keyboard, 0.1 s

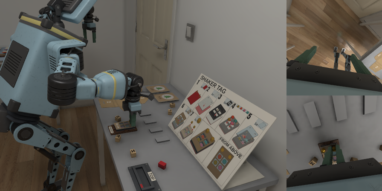R -30 583 918, 1 100 0, 33 -1 -95, 12. L -380 366 1689, 0 100 0, 69 0 -72, 110. Base. Camera 622, 2 43 90, 100 -4 0

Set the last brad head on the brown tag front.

R> f2 x12
